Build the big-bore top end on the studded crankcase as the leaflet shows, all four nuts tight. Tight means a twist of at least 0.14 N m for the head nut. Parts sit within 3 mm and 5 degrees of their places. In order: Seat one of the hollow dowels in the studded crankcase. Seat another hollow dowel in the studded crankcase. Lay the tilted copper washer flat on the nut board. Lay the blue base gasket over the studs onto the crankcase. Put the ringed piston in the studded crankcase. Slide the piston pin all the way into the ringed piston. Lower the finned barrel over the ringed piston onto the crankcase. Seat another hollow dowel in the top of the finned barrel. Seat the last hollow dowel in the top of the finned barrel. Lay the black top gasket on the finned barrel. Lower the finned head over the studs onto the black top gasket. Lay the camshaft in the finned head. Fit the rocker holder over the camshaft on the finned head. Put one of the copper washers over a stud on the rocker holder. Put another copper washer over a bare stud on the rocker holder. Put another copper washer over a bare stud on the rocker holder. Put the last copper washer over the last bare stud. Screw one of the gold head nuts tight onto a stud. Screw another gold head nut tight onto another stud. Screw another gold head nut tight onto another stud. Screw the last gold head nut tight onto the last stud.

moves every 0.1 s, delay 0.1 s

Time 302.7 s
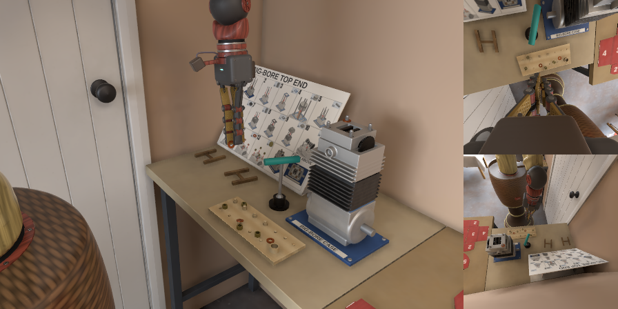C526 R505590446506598484548483414001e455447395

R501564498499470497500
R501560498499472497500
R501555499500475497500
R501543499501483497500
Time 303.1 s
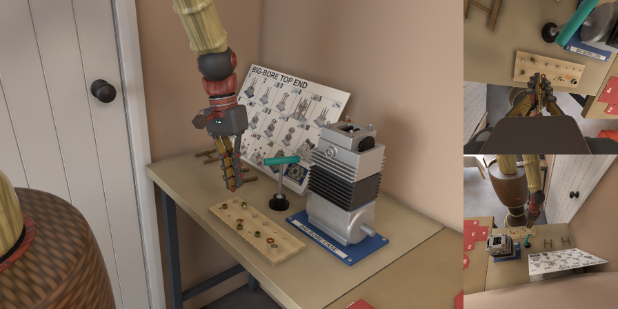C526 R505618446516598486579479443001e459461406

R501530498501491498500
R501514499501496499500
R501504498
hold
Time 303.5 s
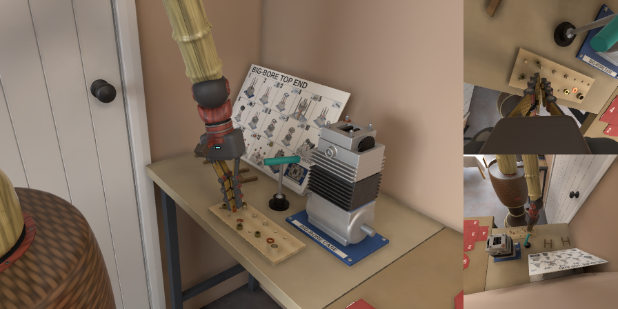C526 R505630446520597489586477454001e462470411

hold
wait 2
R501499499
R503499499
hold
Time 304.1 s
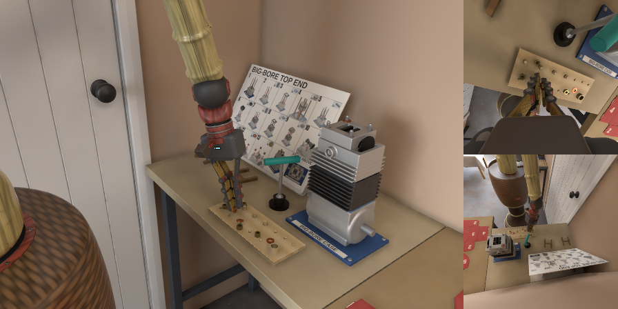C526 R505630446520597489586477454001e462470411

R501498498
hold
hold
R499501499
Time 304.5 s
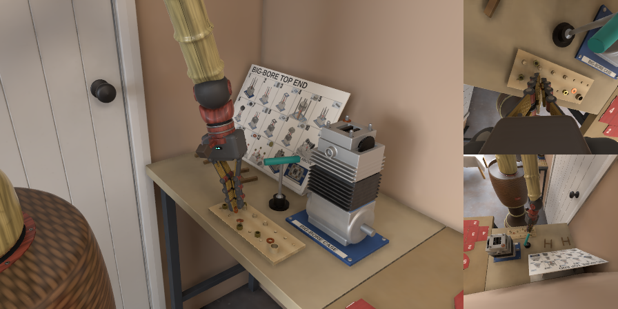C526 R506630446520597489586477454001e462470411

R499505499
R498506499
R498505499
hold
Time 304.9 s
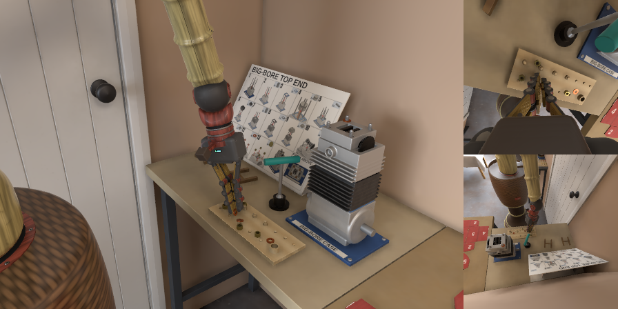C526 R505632446520597489586477454001e463472412

R500500498
hold
hold
R500498499501500500510
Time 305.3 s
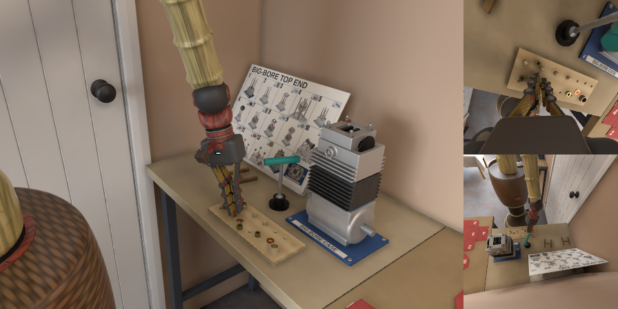C526 R505633446520597489586477454001e463472412

R500498499501500500507
hold
hold
R500499499
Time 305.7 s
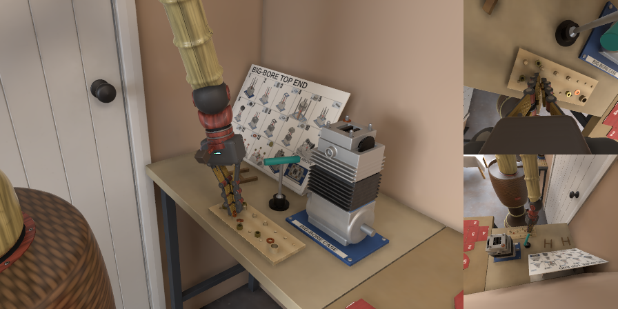C526 R505633446520597490586477453006e463472412

hold
hold
hold
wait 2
R499498498
